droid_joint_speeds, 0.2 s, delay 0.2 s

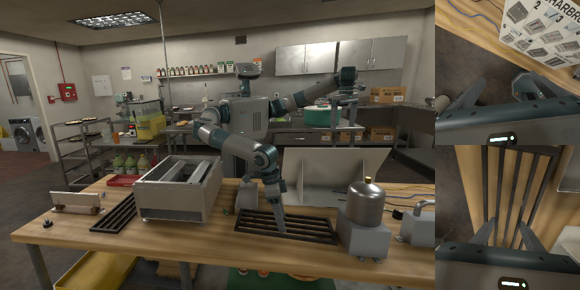R joints 90 27 -101 56 -77 69 -29, 814 -218 58, 13 20 -97, -84 55 0, 70. L joints 130 52 -113 106 -65 93 -124, 548 318 310, -1 0 -100, 10 -99 0, 128. Torso joints 654. Base. Camera 1389 -623 553, -92 28 -27, 31 95 -6

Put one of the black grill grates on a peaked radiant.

[0.01, 0.00, 0.01, 0.01, 0.00, 0.01, 0.01, 0.53, 0.00, 0.00, 0.00, 0.00, 0.00, 0.00, 0.00, 0.00, 0.000, 0.000, 0.000, 0.00]
